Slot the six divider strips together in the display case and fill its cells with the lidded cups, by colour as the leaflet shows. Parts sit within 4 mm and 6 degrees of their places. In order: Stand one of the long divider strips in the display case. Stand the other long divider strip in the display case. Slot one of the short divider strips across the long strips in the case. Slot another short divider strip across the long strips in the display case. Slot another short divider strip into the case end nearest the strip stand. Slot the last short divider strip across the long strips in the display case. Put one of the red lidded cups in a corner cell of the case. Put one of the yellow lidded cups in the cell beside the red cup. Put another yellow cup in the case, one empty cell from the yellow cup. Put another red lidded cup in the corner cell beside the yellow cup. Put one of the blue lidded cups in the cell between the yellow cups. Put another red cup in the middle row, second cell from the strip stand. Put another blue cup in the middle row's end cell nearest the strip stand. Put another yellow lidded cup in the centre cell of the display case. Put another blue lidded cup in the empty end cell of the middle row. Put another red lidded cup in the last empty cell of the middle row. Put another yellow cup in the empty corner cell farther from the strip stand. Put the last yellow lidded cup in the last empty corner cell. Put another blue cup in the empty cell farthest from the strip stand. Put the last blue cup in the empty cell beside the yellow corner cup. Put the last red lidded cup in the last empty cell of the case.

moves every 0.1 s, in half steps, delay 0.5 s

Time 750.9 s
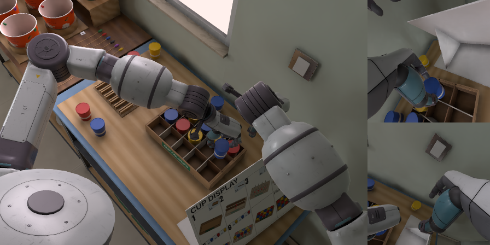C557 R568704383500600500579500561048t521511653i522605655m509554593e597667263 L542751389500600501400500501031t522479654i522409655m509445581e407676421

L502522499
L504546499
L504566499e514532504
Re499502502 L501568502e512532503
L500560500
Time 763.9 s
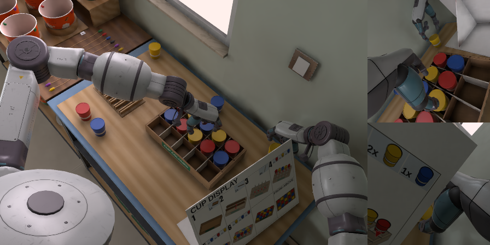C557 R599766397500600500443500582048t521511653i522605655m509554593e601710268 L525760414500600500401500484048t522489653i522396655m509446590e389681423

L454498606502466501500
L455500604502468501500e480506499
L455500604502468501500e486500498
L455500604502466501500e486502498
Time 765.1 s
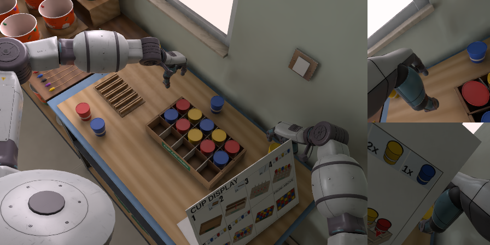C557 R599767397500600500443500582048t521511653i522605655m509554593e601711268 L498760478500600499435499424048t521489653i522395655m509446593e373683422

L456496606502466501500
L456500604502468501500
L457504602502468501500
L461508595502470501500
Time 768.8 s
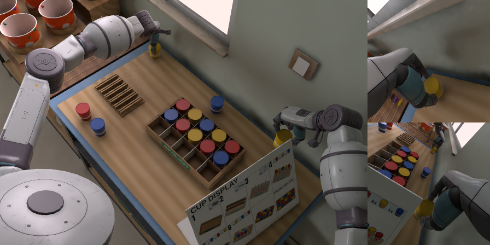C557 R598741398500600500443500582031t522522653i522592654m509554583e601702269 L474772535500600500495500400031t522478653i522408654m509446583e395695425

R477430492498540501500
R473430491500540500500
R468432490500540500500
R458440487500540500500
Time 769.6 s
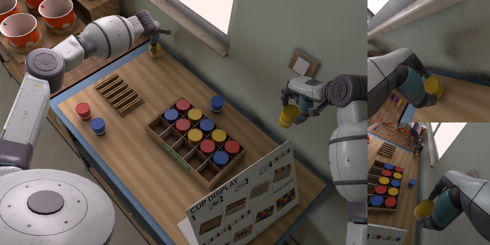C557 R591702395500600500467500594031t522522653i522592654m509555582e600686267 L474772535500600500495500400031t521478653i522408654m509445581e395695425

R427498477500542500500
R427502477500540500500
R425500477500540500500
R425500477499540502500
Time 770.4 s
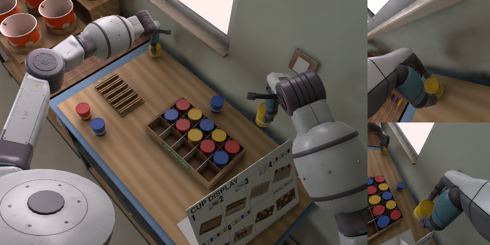C557 R567690388500600500523500597031t522522653i522592654m509555582e599676261 L474772535500600500495500400031t521478653i522408654m509445581e395696425

R444544484498542499500
R454556486498542499500
R462566488499540502500e487492548
R470570490499540502500e490498547
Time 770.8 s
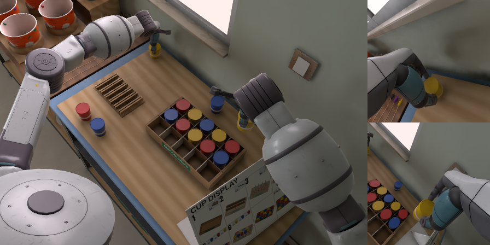C557 R552690383500600501550500587031t522522653i522592654m509555582e597669266 L474771535500600500495500400031t521478653i522408654m509445581e395695425

R475572493498540499500e488498553
R481574495498542499500e485500558
R482574497498542499500e482488553
R486574496500542500500e479482548
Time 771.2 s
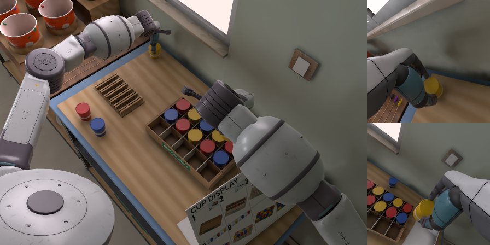C557 R540698379500600500573500569031t522522653i522592654m509555582e595666275 L474772535500600500495500400031t521478653i522408654m509445581e395695425

R488574497500540500500e479490550
R491576496498540499500e477486550
R492576498498540499500e474484551
R494574500500542500500e470476550
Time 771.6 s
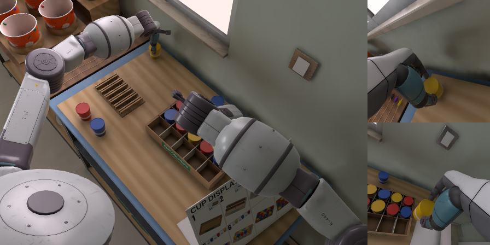C557 R535713378500600500589500546031t522522653i522592654m509555582e593666284 L474772535500600500495500400031t521478653i522408654m509445581e395695425

R494576500500542500500e474492553
R496572499500540500500e479502548
R499568498498536499500e478500544
R500556500500530500500e478494536
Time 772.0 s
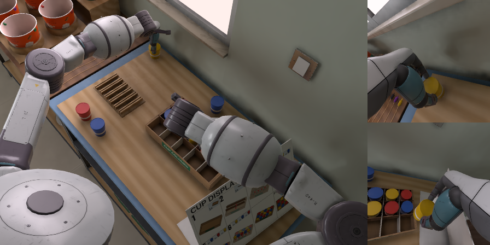C557 R532728377500600500598500519031t522522653i522592654m509555582e589663294 L474772535500600500495500400031t521478653i522408654m509445581e395695425

R500544500500522500500e487502526
R500528500500512500500
Lt501494499i501506500m500499499
R500502500500502500500
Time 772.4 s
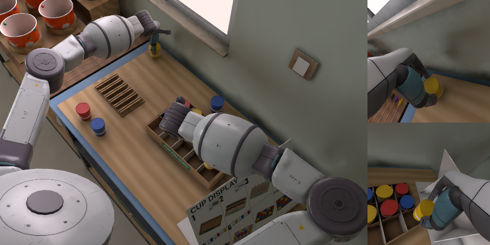C557 R531743377500600500599500490031t522522653i522592654m509555582e584661304 L474772535500600500495500400031t521478653i522408654m509445581e395695425

hold
hold
R501522504
R500544506
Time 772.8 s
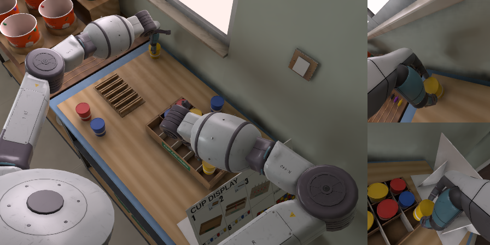C557 R531753376500600500596500474031t522522653i522592654m509555582e581662310 L474772535500600500495500400031t521478653i522408654m509445581e395695425

R501566504
R501568502e501532519
R500560500e500526516
R500542500
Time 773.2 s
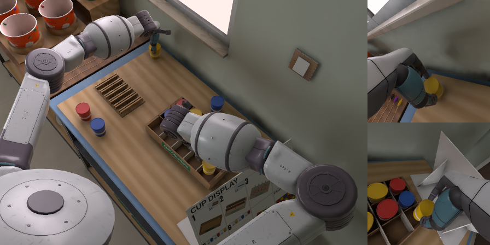C557 R531753376500600500596500473031t522522653i522592654m509555582e581662310 L474772535500600500495500400031t522478653i522408655m509444580e395695425

R499528498
R500516500
hold
hold
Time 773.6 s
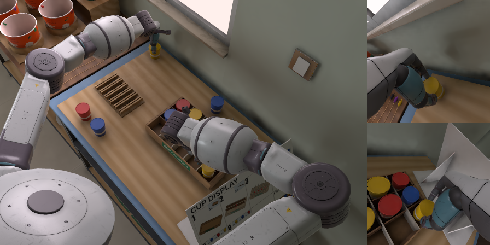C557 R532764377500600499596500473031t522522653i522592654m509555582e581668314 L474772535500600500495500400031t522478653i522408655m509444580e395695425

hold
R500500500t500503500i500498500 L499486496
R500498500t499500500i500499500 L496468491
Rt500499500i500501500 L490448481e469460498
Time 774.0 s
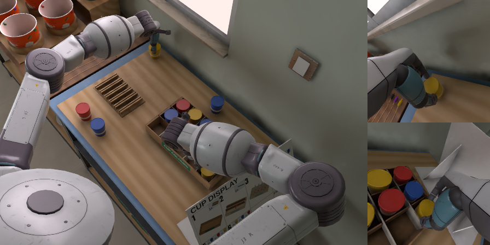C557 R531771377500600500596500473031t522522653i522592654m509555582e581671316 L474772535500600500495500400031t522478653i522408655m509444580e395695425

L487440470
Rt500499500i500501500 L489440456
R500494500t500499500i500501500 L493444449
R500474500t500495500i500505500m500500501 L498444446498506501500
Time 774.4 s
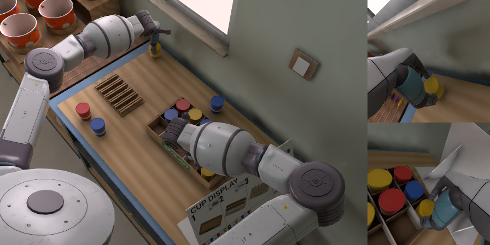C557 R532771377500600500596500473031t521522653i522593655m509555582e581672316 L474770535500600500495500400031t522478653i522408655m509444580e394695425

R502454507t500492500i500509500m500499505 L502442445498514501500e455458490
R506448541500494500500t501492500i500509500m500500507 L505456433498524501500
R511460577500490500500m500500507e477478523 L509474418498532499500
R516478605500486500500t500498500m500500506e472486536 L511494410498538499500
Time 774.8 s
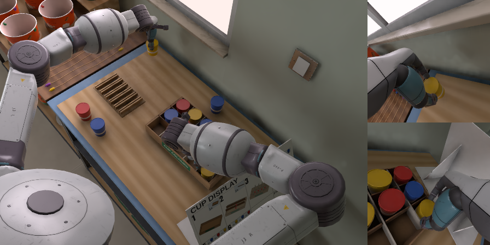C557 R531771377500600500596500473034t521520653i522594655m509555582e581671316 L472758528500600501495501400031t522478653i522408655m509444580e386687424

R517490616500486500500e470498544 L509500409498540499500
R519498617500486500500e470504546 L511502408498540499500
R520500615502486501500e467506547 L512502404496540501500
R518500614502484501500 L512502404496540501500
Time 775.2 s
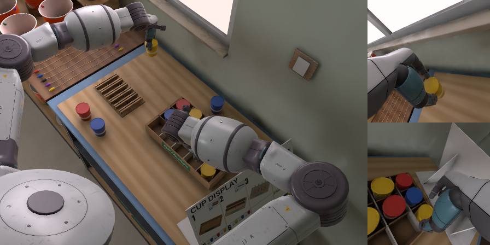C557 R532763380500600500597500474044t521513653i522603655m509554586e581668314 L472749518499600501487501401031t522478653i522408655m509444580e376679422

R518500614502484499500 L512498406498540499500
R517502616502484499500e462516550 L512502406498540499500e458504487
R518502614504486499500e458516551 L510502405498540499500e462500488
R520502615504486499500e456518551 L512502406496540499500e468500490
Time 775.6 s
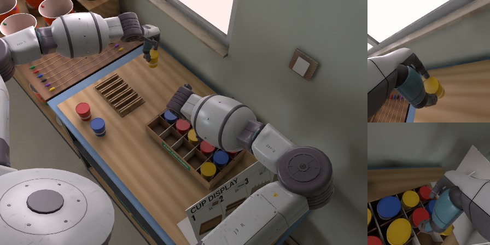C557 R536760404500600499599500484048t521511653i522605655m509554592e574667323 L474748497500600502458501409031t522478653i522408655m509444580e362677420

R520504613504486499500e456524551 L512502406496538499500
R518512606502486499500e454530550 L514502406498540499500
R515518593502486499500e457532547 L512502406498540501500
R510528565502490499500e471532532 L512504406498540501500
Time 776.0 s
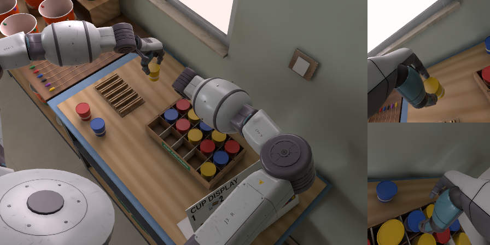C557 R540760427499600498600501495048t521511653i522605655m509554592e567670333 L476748478499600501435501424031t522478653i522408655m509444580e353678417

R506528539504494499500e485524519 L512498406498540499500
R504524516e494516509 L512504404498540499500
L512504406498538499500
L510514412496536501500
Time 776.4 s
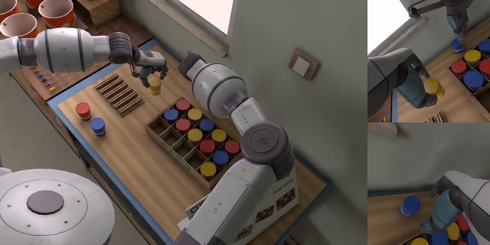C557 R543761449500600498600501504048t521511653i522605655m509554592e557674344 L478748459500600502417501444031t522478653i522408655m509444580e347678415

L511512426498532499500
L508522446498526499500
L505524466498518499500
L502518486
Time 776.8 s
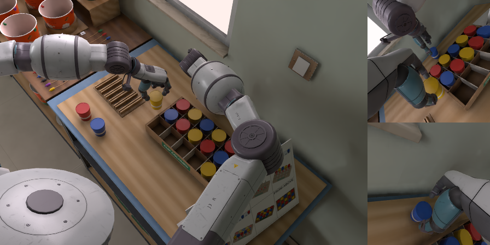C557 R545766456500600499600500508048t521511653i522605655m509554592e553679349 L480747443500600502406501465031t522478653i522408655m509444580e344679414

L503508497498504499500
hold
hold
hold
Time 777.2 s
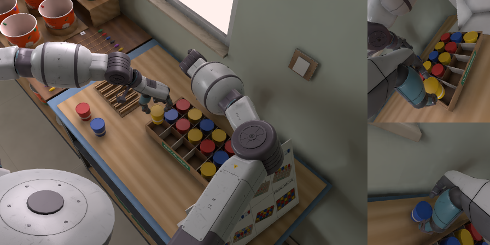C557 R545766456500600500600500508048t521511653i522605655m509554592e553679349 L482751427500600501401500488031t522478653i522408655m509444580e343682414

R500516500500498500500t500504500i500496500 L501522498e506498502
R502530501t500505500i500495500 L503544497e511508505
R502534501t500505500i500495500 L503564497e509518506
R501522502t500504500i499495500 L502570499
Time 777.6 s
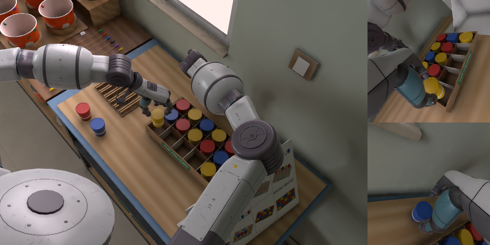C557 R545766456500600500600500508048t521511653i522605655m509554592e553679349 L482753426500600500400500491031t522478653i522408655m509444580e344684415

R500512500t500504500i500495500 L500560500
Rt500504500i500495500 L498544499
Rt500504500i500495500 L498526501
Rt500504500i500495500 L500518500
Rt500501500i500498500
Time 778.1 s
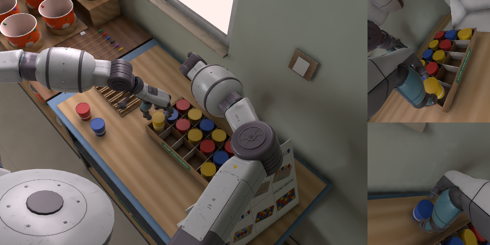C557 R545770456500600500600500509041t521516653i522600655m509554592e553682349 L483760425500600500400500491031t522478653i522408655m509444580e345685416

Rt501505499i501495499m500500497 L500506500
Rm500499496
Rt501507499i501494499m500500496
Rm500500496
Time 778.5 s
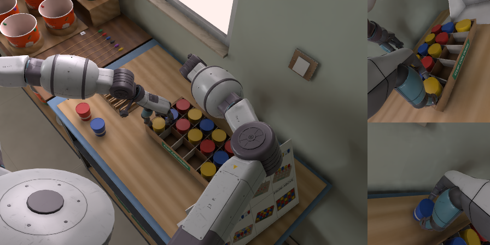C557 R545772456500600500600500509035t521519653i521595655m509554592e553682349 L483769425500600500400500491031t522478653i522408655m509444580e346689416

R500488500m500500496 L500502500t500497500i500503500
R500464500m500500496 L500498500t500501500i500500501
R496434491500502500500 Li500499500
R490412475m500501497e513444474
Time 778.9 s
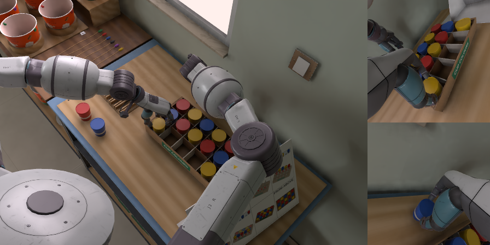C557 R545772456500600500600500509032t521520653i522593654m509554590e553682349 L483770425500600500400500491031t522478653i522408655m509444580e346690416

R481408452500504500500e519434466 Lt500501500i500499499
R475422429499504502500e530438454 Lt500501500
R467448411498504501500e536448449 L500486500t500505500i500495500m500500501
R464474398498504501500e538462450 L500466500t500509500i500490500m500501506
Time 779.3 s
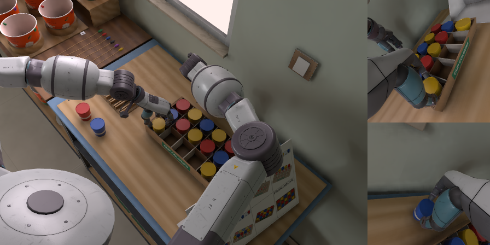C557 R545769456500600500600500509031t522521653i522593654m509554585e553681349 L483770425500600500400500491032t522478653i522408655m509444580e346690416

R461488395498504499500e537474452 L483450502t500509500i500490500m500500507
R460496391498504501500e535478453 L446454501t500505500m500500507
R458500390496504501500e529480458 L415466501t500501500m500501506
R456500391498504501500e527482459 L397480500m500501505
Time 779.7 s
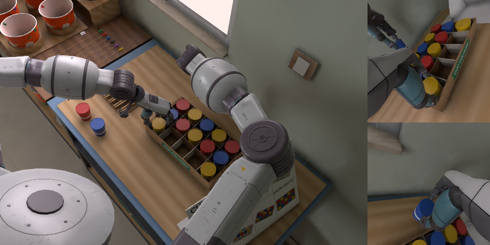C557 R542754450500600501600500507031t522522653i522592654m509555582e557670342 L483770425500600500400500491034t522480653i522406655m509444580e346690416

R456502391498504501500e524486463 L393494499
R460504391498506501500e524490465 L392500501
R463508395e518492472 L394500502
R465512404496504501500e516498477 L394500502
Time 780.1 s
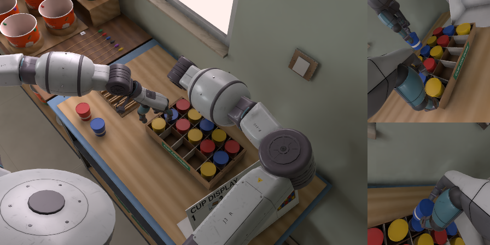C557 R534748427500600501600500504031t522522653i522592654m509555582e565663332 L479763425500600500400500491048t522489653i522395655m509445588e341688414

R470518424e510500486 L392502501
R480524449 L392506501498502501500
R491526473 L398510503
R497516489498502499500 L408516503
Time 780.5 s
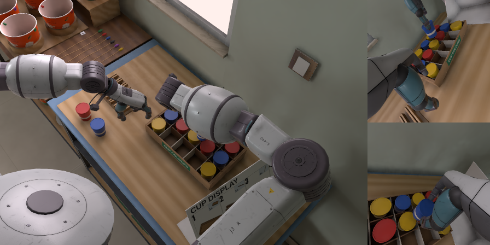C557 R526748406500600502600500501031t522522653i522592654m509555582e571659324 L458760425501600501400501491048t521489653i522395655m509446592e321690403

L429524502
L454530501
R502500501498500501500 L477526500
hold
